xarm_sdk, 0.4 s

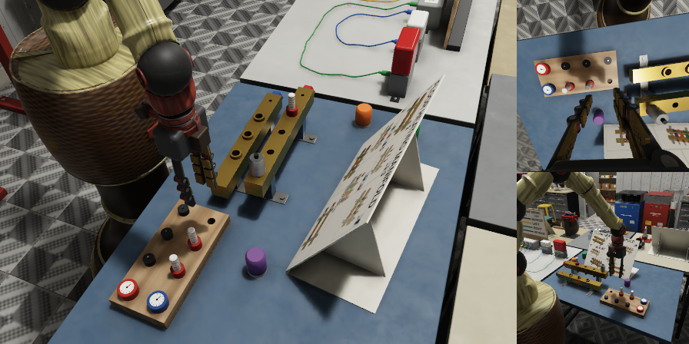R 528 -197 175, 0 1 -100, -7 100 1, 45. Base. Camera 1002 -612 859, -42 54 -73, 84 54 -8
arm.set_servo_cartesian([528.0, -197.2, 175.5, 179.3, -0.1, -175.9])
arm.set_gripper_position(287)
base.move(0.0, 0.0, 0.0)

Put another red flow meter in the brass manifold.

arm.set_servo_cartesian([527.0, -242.4, 128.4, 180.0, -0.3, -171.4])
